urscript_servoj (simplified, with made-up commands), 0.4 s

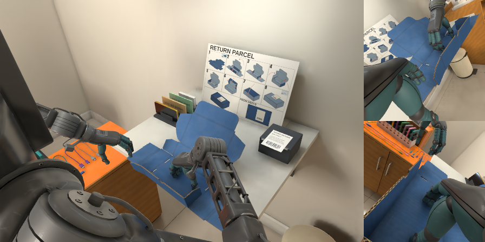R joints 37 29 -60 96 69 -62 -41, 452 -11 836, 1 1 -100, 4 100 1, 73, tips 17 0 124, 22 90 125, 5 87 124, -12 91 122. L joints 16 85 -60 136 12 -28 53, 358 229 877, 14 -8 -99, -81 56 -16, 73, tips 15 -2 125, 21 -91 125, 4 -91 125, -12 -92 122. Torso joints 393. Base. Camera 30 -448 1525, 58 57 -58, 66 -74 -8
right: servoj([0.6476, 0.5148, -1.0428, 1.6699, 1.2057, -1.0763, -0.7080])
right: rq_move(61)
right: set_thumb([0.017, 0.000, 0.124])
right: set_index([0.022, 0.090, 0.125])
right: set_middle([0.005, 0.087, 0.124])
right: set_ring([-0.012, 0.091, 0.122])
left: servoj([0.2739, 1.4790, -1.0440, 2.3795, 0.2145, -0.4876, 0.9230])
left: rq_move(61)
left: set_thumb([0.015, -0.002, 0.125])
left: set_index([0.021, -0.091, 0.125])
left: set_middle([0.004, -0.091, 0.125])
left: set_ring([-0.012, -0.092, 0.122])
set_torso([0.393])
set_base([0.000, 0.000, 0.0000])

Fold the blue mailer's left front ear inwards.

right: servoj([0.6296, 0.5150, -1.0536, 1.6451, 1.1933, -1.0563, -0.7249])
right: set_thumb([0.013, 0.005, 0.125])
right: set_index([0.021, 0.091, 0.125])
right: set_middle([0.003, 0.094, 0.126])
left: servoj([-0.1460, 1.4046, -0.8901, 2.3681, -0.6148, -0.5339, 1.5494])
left: rq_move(62)
left: set_thumb([0.015, -0.003, 0.125])
left: set_index([0.021, -0.090, 0.125])
set_torso([0.391])
set_base([0.000, 0.000, 0.0002])
